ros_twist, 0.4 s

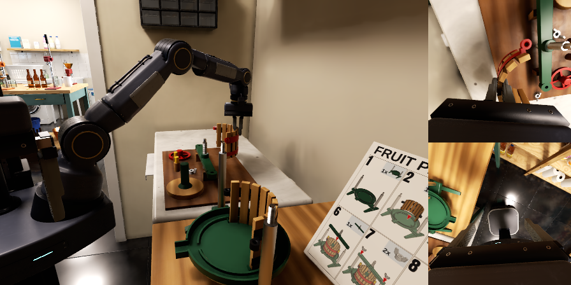R 445 26 279, 0 0 -100, 0 -100 0, 110. L 63 775 146, 0 0 -100, -72 -70 0, 11. Base. Camera 731 68 436, -71 62 -33, 65 76 1

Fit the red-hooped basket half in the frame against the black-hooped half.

right_twist: {linear: {x: 0.000, y: 0.000, z: 0.000}, angular: {x: 0.00, y: 0.00, z: 0.00}}
right_gripper: {position: 0.110}
left_twist: {linear: {x: 0.021, y: -0.027, z: 0.174}, angular: {x: 0.00, y: 0.00, z: 0.69}}
left_gripper: {position: 0.000}
cmd_vel: {linear: {x: 0.000, y: 0.000}, angular: {z: 0.000}}
